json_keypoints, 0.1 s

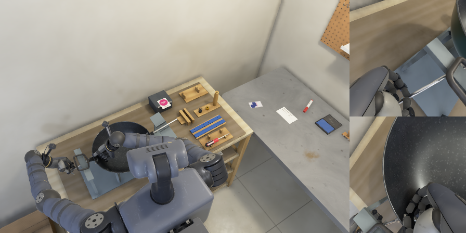R 555 121 178, 15 87 -47, 31 -49 -81, 0, tips 17 35 107, 18 57 108, 6 43 74, -10 40 66, -21 39 60. L 571 244 105, -71 -39 -59, -71 43 56, 0, tips 17 -40 105, 19 -54 107, 7 -45 63, -10 -43 56, -22 -41 51. Base. Camera -297 180 1478, 52 -33 -78, -51 -86 2
{"right": {"points": [536.4, 16.5, 233.9, 551.8, 125.7, 185.7, 558.0, 115.9, 169.4], "thumb": [17.2, 35.4, 107.1], "index": [18.4, 57.4, 108.0], "middle": [6.3, 43.2, 74.2], "ring": [-9.8, 39.8, 65.7], "little": [-21.4, 38.8, 59.7]}, "left": {"points": [655.8, 291.0, 176.0, 563.7, 248.6, 110.9, 577.8, 239.9, 99.7], "thumb": [17.2, -40.1, 105.2], "index": [19.0, -54.1, 107.3], "middle": [6.9, -44.9, 62.9], "ring": [-10.3, -42.9, 56.2], "little": [-21.9, -41.4, 51.3]}, "base": [0.0, 0.0, 0.000]}

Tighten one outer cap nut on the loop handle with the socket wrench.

{"right": {"points": [536.8, 17.9, 233.0, 552.1, 127.2, 184.7, 558.3, 117.3, 168.5], "thumb": [17.2, 33.0, 105.9], "index": [18.4, 52.5, 107.9], "middle": [6.2, 43.3, 73.9], "ring": [-9.8, 39.9, 65.8], "little": [-21.0, 38.9, 59.5]}, "left": {"points": [656.0, 291.1, 176.0, 563.8, 248.9, 111.0, 578.2, 240.0, 99.5], "thumb": [21.4, -63.7, 89.9], "index": [27.0, -25.7, 76.1], "middle": [6.9, -44.9, 62.8], "ring": [-10.7, -42.4, 55.7], "little": [-21.2, -40.5, 52.1]}, "base": [-0.1, 0.0, 0.000]}
